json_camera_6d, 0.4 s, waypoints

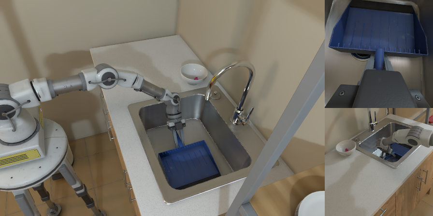R 88 190 1212, 18 96 22, -94 23 -26, 22. Camera 1768, 4 -70 -71
{"arm": {"position": [0.088, 0.190, 1.212], "rotation": [0.304, 0.163, -0.939, -0.936, 0.232, -0.263], "gripper": 0.022}}

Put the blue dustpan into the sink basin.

{"arm": {"position": [0.087, 0.197, 1.218], "rotation": [0.303, 0.156, -0.940, -0.936, 0.233, -0.263], "gripper": 0.000}}
